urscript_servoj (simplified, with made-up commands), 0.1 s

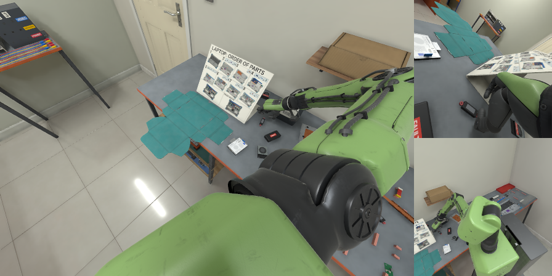R joints -51 91 74 24 64, 369 -583 56, 10 -15 -98, 89 46 2, 15, tips 17 26 107, 17 67 108, 6 44 75, -10 40 66. Torso joints 728. Base. Camera 108 -36 667, 44 -27 -86, -53 -85 0
servoj([-0.8920, 1.5944, 1.2977, 0.4260, 1.1149])
rq_move(216)
set_thumb([0.017, 0.026, 0.107])
set_index([0.017, 0.067, 0.108])
set_middle([0.006, 0.044, 0.075])
set_ring([-0.010, 0.040, 0.066])
set_torso([0.728])
set_base([0.000, 0.000, 0.0000])

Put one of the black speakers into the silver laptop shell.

servoj([-0.8931, 1.6043, 1.2837, 0.4510, 1.1262])
set_ring([-0.010, 0.040, 0.067])
set_torso([0.700])
set_base([0.000, 0.000, -0.0002])
